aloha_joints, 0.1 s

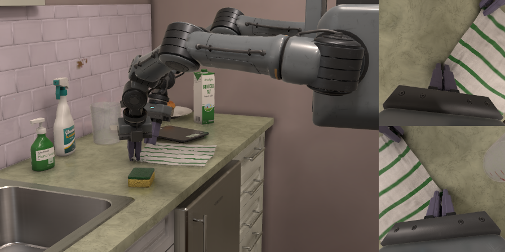R joints 102 -4 136 56 70 18 -32, 646 -276 828, 10 33 -94, 94 -34 -2, 9. L joints 96 -6 -120 55 -47 20 -76, 626 -98 828, 17 -30 -94, -85 -53 1, 8. Torso joints 632. Base. Camera -31 1371 1278, 30 -93 -22, -95 -31 0
[1.683, -0.109, -2.086, 0.956, -0.817, 0.342, -1.332, 0.08, 1.772, -0.066, 2.376, 0.973, 1.219, 0.313, -0.551, 0.09, 0.632, 0.000, 0.000, 0.000]

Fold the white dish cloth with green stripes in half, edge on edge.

[1.681, -0.113, -2.086, 0.966, -0.823, 0.332, -1.324, 0.05, 1.778, -0.093, 2.361, 1.024, 1.210, 0.287, -0.574, 0.06, 0.631, 0.000, 0.000, 0.000]
